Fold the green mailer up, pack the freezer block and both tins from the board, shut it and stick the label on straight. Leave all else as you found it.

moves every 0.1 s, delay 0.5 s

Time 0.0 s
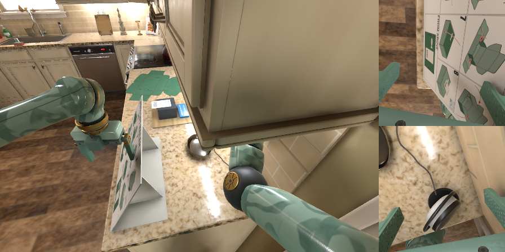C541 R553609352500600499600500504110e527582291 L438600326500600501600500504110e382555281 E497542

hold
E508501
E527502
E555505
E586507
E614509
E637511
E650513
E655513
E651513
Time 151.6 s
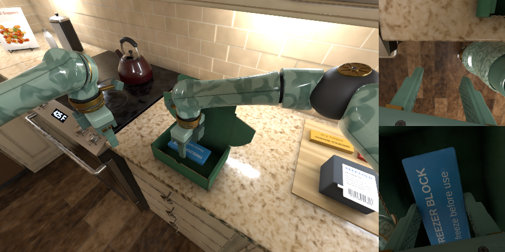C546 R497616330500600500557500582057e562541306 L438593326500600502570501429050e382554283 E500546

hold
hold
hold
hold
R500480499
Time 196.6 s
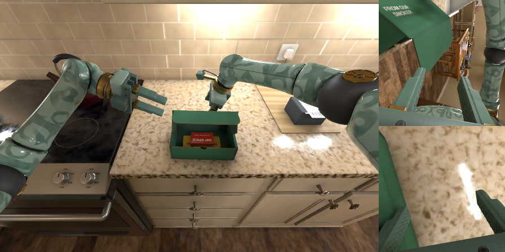C546 R516609379471593524511479597090e568541305 L481567334589540478532411466045e402573291 E500546

L521505506518521518500
L521505506518521518505
L521504507518522518500
L521504508518522517504e548482502
L521503508518521517500e544483498
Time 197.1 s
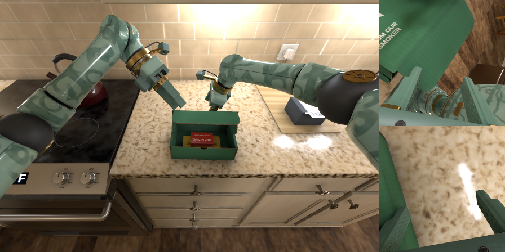C546 R516609379471593524511479597090e568541305 L494571337552579467532446422058e422555304 E500546

L520503507517519516500e538483496
L512501504511512510500
L504500501504504503500
hold
hold
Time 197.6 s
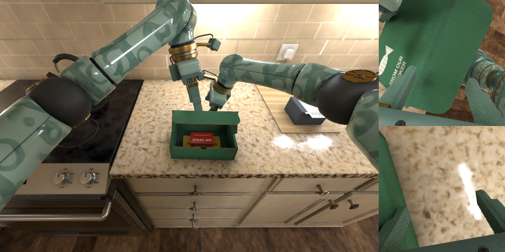C546 R516609379471593524511479597090e567541305 L504573341514597481509480402067e447542306 E500546

L501511496
L501522492499500500503
L499524490501500500500
L499522489504500500500
L499522488507500499500
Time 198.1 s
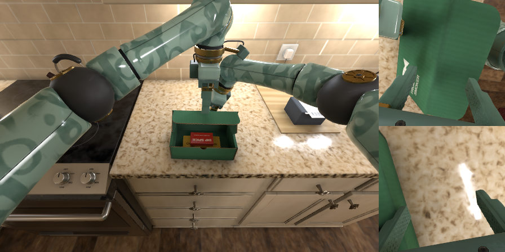C546 R516609379471593524511479597090e568541305 L508573343500600493496493400067e453539305 E500546

L499521488511500499500
L499519489515500499500
L500517492517500499497e487525496
L500514496518500500500e491524495
Re498496501 L500511499518500500497
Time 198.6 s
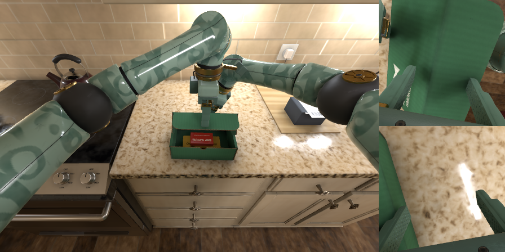C546 R516609379471593524511479597090e568541305 L508585339500600497496497400070e447550306 E500546

L500507501518500499500
L500503502518500499497
L500500505518500500500
L501497508517500500494
L501497513514500500500
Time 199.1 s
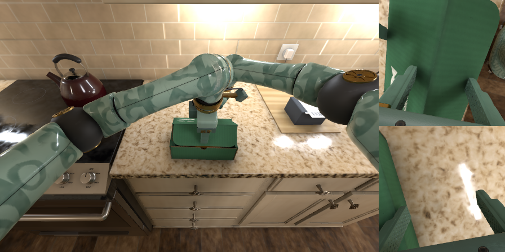C546 R516609379471593524511479597090e567540305 L508594335501596528496528404064e440562304 E500546

L501501515511500499494
L500510509508500499500
L499517500507500500500
L500519494506500500500
L500516493505500500500
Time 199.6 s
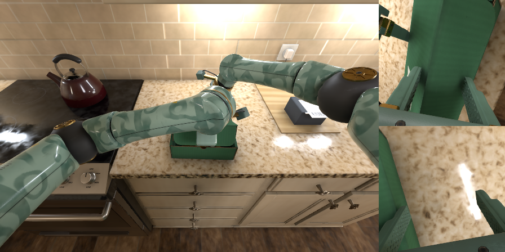C546 R516609380471593524511478597089e567540306 L508594338502580560497560420056e437567302 E500546

L500511492497500500500
L499505490488500500507
L499502489483500501500
L500502490483500501503
L500509489486500501500
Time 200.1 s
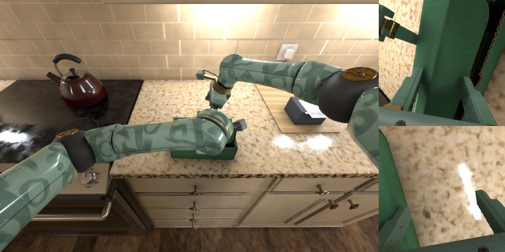C546 R516609380471593524511478597089e567540306 L508600339503572569497569428051e436573299 E500546

L500515490489500500500
L500517493493500500500
L500516496496500500500
L500514497
L500511498
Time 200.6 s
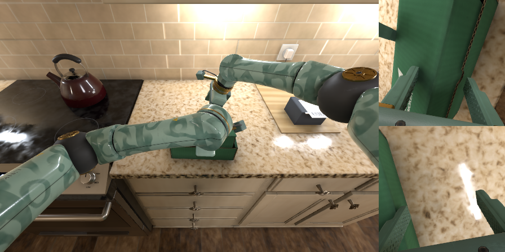C546 R516609379471593524511479597090e567540305 L508604333502587549497549413062e437572300 E500546

L500507499
hold
hold
R514493502 L498491500500500500497
R528485504 L495477502502500500482
